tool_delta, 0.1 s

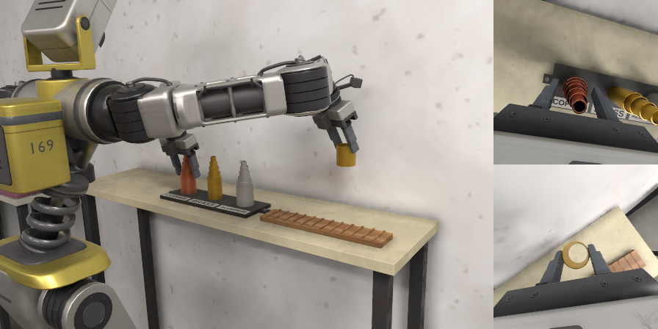R 239 216 1107, 40 89 23, 50 0 -87, 46. L -190 319 1319, 18 96 23, 78 0 -62, 63. Base. Camera 393, -1 22 97, 100 4 0

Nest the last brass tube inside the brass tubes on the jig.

R479459472502500496490 L508496471500499500500 B500500500
